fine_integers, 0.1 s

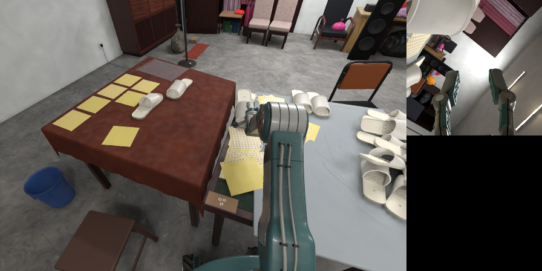R 771 -174 896, 96 -23 -17, 28 60 75, 31. Base. Head -6 46. Camera 23 146 1484, 69 -7 -72, -10 -99 0
77123,-17392,89562,9241,15068,4612,3083,0,0,0,-1002,7979

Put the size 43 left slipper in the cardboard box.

76126,-16808,87274,11045,14119,6346,3083,-1,0,0,-1006,7978
